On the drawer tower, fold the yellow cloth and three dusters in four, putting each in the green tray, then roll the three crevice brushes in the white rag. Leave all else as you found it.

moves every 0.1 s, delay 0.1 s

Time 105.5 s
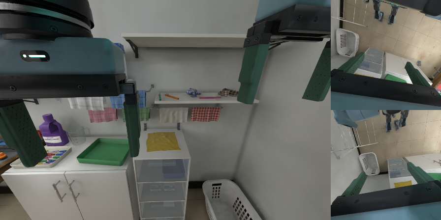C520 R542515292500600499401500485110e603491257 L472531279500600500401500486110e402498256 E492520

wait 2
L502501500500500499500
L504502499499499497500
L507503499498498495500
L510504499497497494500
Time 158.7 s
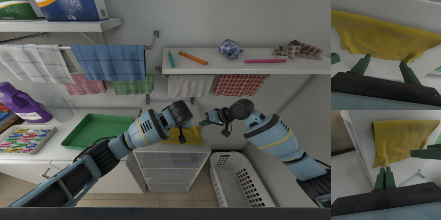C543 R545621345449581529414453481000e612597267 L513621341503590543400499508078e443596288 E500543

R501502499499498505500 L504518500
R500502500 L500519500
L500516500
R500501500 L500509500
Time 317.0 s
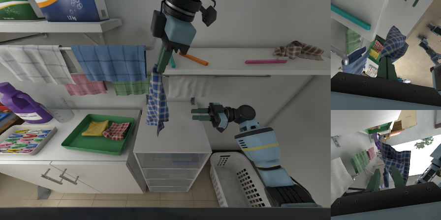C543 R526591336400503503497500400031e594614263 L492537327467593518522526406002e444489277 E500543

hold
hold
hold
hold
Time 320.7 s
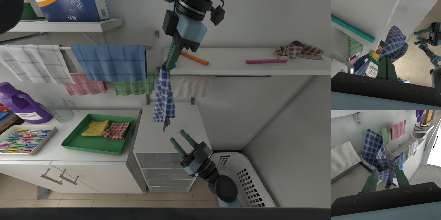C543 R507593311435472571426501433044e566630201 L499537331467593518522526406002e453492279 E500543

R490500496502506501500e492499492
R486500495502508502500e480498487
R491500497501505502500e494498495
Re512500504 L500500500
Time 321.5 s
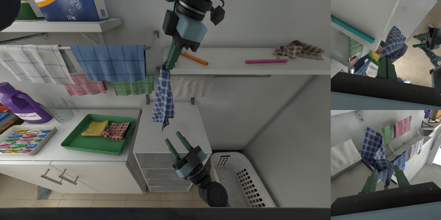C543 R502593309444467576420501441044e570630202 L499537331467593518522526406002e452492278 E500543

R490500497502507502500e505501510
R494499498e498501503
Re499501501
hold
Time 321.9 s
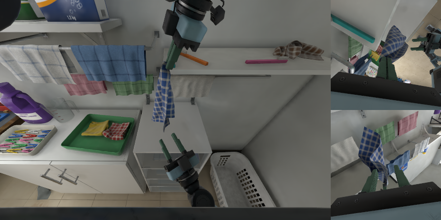C543 R498593308452465580414500449044e573630207 L499537332467593518522526406002e453492279 E500543

hold
hold
hold
R499499502
R499498504
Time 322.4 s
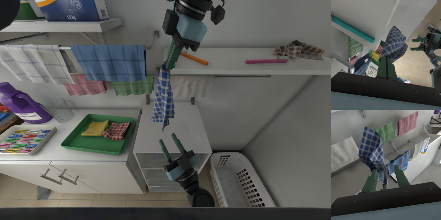C543 R498593308452465580414500449044e573630207 L499537331467593518522526406002e453492278 E500543

R498497507
R497497508
R498497506e496501506
Re511501512
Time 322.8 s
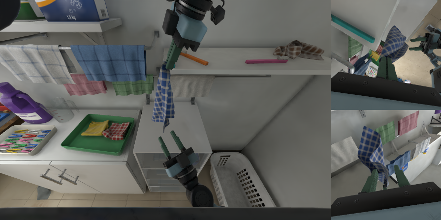C543 R497592310452465580414500448044e568631206 L499537331467593518522526406002e453492278 E500543

Re520500516
Re523499520
Re526498524
R499500501e524497525
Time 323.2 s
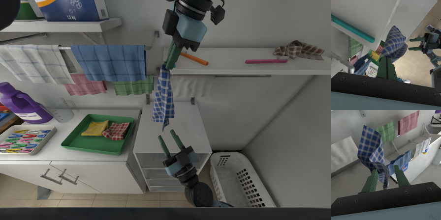C543 R497592311452465580414500449044e575631213 L499537331467593518522526406002e453492279 E500543

R498498505e512498520
R497496509
R497496510501500500500
R497496510
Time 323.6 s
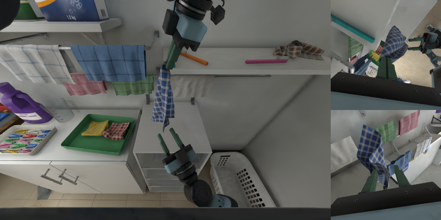C543 R496591313452465580414500449044e580630222 L499537331467593518522526406002e453492278 E500543

R497496508
R498497506
hold
R500500501
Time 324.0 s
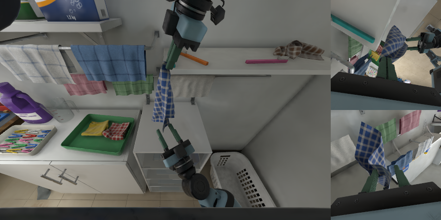C543 R495589316452464580414500449044e578630225 L499537331467593518522526406002e453492278 E500543

hold
hold
R500500500500500500460
R500500500500500500460
R500500500500500500460
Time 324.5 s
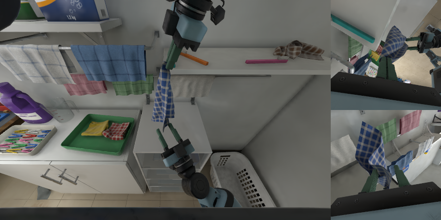C543 R495589317452464580414501449037e578630225 L499537331467593518522526406002e453492279 E500543

R500500500500500501470
hold
hold
hold
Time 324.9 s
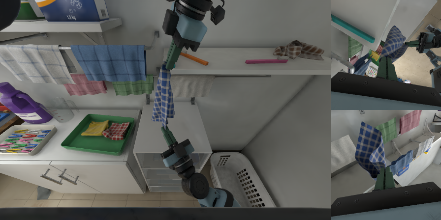C543 R495589317452463580414500449002e578631225 L499537331467593518522526406002e453492279 E500543

hold
hold
hold
hold
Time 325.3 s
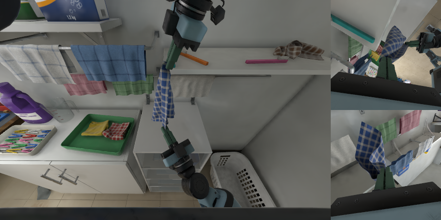C543 R495589317452464580414500449002e578631225 L499537331467593518522526406002e453492279 E500543

hold
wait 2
R503500503501500498500 L498500500501500497500
R506500507502499497500 L495501499501500494500
R509499511504497495500 L492501498501499492500
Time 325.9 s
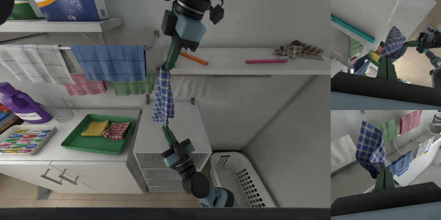C543 R496589318451464579414502448002e578630226 L498537331470593519523527406002e451492279 E500543

R511499513506497494500 L491502498502499490500
R513499514507496494500 L490502499502500488500
R513498513507496494500 L489503499502500488500
R513497512507496493500 L489503499502500488500
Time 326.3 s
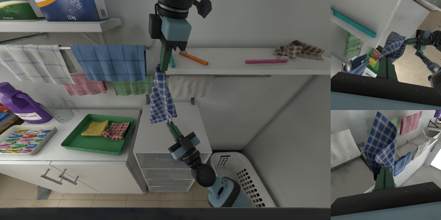C543 R501589323444461573418513445002e586628231 L494538331484596522527525407002e439489278 E500543

R514497511508497492500 L490504499502500487500e465498496
R514497510508499491500 L490504499502500488500e469496492
R513497508507501490500 L490504499502500489500e473494489
R512497507507503490500 L490505498502500489500e474495488
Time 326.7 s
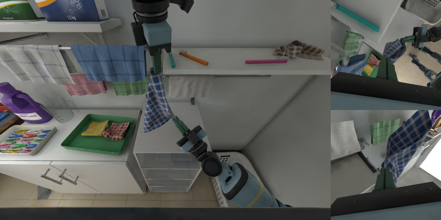C543 R506588328437460567422530445002e600619243 L490540330502597525531523408002e424488276 E500543

R512496507507503490500 L491504498502499488500e474496488
R511497506507503489500 L491506499502499489500e475499490
R511495506507503489500 L491505500502500489500e475500489
R511496505507503490500 L492506500502500489500e476503491
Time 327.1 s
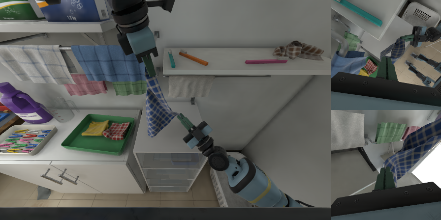C543 R511586331434463566426547452002e606615245 L486543330517594528536521409002e413487271 E500543

R510495504507503490500 L492506500502500489500e476504492
R509494503505503489500 L493506500502500490500e478504493
R507494502503502488500 L494506500502500491500e481505494
R507496502501502488500 L494507501502500492500e483507496
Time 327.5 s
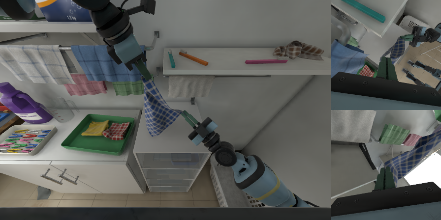C543 R515584332431469566433562460002e608614244 L483545329532590531539518409002e403488268 E500543

R508495502501502488500 L495506501502500492500e484507496
R508495502500502488500 L495506500501500493500e485506496
R508494502500503487500 L495507500501500493500e485507497
R507494502500503487500 L496507501501500492500e486508498
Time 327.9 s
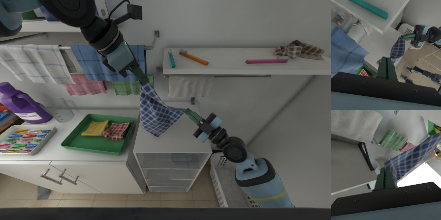C543 R519581333428481567444574462002e599621238 L481548329542585533540515410002e397491266 E500543

R506494502500502488500 L495507501501500492500e485509498
R506494502500502488500 L495507501501499493500e486510498
R506493502500502487500 L496507501502499493500e486510498
R506494501499502487500 L497508501502500493500e487511499
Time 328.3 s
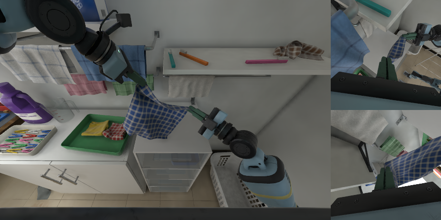C543 R522579334428494570458583464002e597622240 L479551330551579535543512410002e390494265 E500543

R505491501500502487500 L497506501502500492500e487511499
R504494501500503487500 L497509501501500492500e487512500
R504493500500502487500 L497506502501500492500
R503494500499502488500e504492518 L497507501501500493500
